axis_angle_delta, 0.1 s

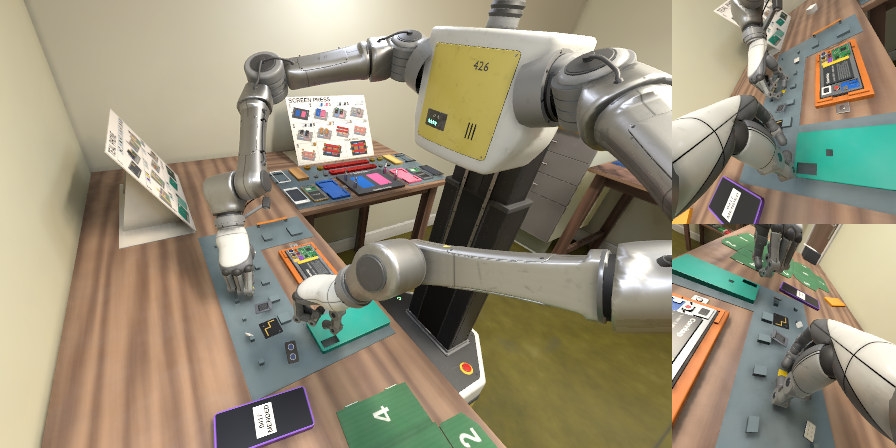R 622 -37 3, -13 7 -99, 31 95 2, 5, tips 17 36 122, 19 66 124, 7 47 80, -11 44 71. L 547 161 54, 0 0 -100, -50 87 0, 1, tips 18 -38 122, 19 -64 124, 7 -47 80, -11 -44 71. Base. Camera 744 495 528, -45 -71 -54, -86 50 7

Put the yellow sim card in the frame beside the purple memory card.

right position: -0.1 0.0 -0.1; gripper: 0.2; thumb: 0.0 0.3 0.0; index: 0.0 -0.2 0.0; middle: 0.0 0.0 -0.1; ring: 0.0 0.0 0.0
left position: 0.0 0.0 0.0; thumb: 0.0 0.0 0.1; index: -0.1 0.0 0.0; middle: 0.0 0.0 0.0; ring: 0.0 0.0 0.0
base: 0.0 0.0 0.0
